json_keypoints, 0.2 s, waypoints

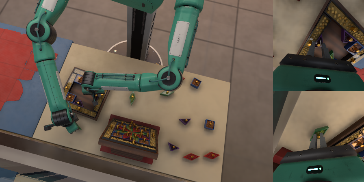R 730 -83 42, 0 0 -100, -57 -83 0, 11. L 533 -37 54, 0 1 -100, 41 -91 -1, 24. Base. Camera 806 247 1139, -33 -7 -94, -35 93 5
{"right": {"points": [730.5, -83.0, 161.8, 738.8, -70.0, 41.8, 721.3, -95.4, 41.8]}, "left": {"points": [532.7, -38.3, 174.5, 541.5, -57.3, 54.3, 523.6, -17.4, 54.7]}, "base": [0.0, 0.0, 0.000]}

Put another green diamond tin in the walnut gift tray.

{"right": {"points": [730.3, -83.5, 172.1, 735.6, -74.9, 52.1, 724.3, -91.4, 52.1]}, "left": {"points": [520.3, -26.3, 199.5, 529.5, -46.0, 79.5, 512.2, -5.9, 79.6]}}
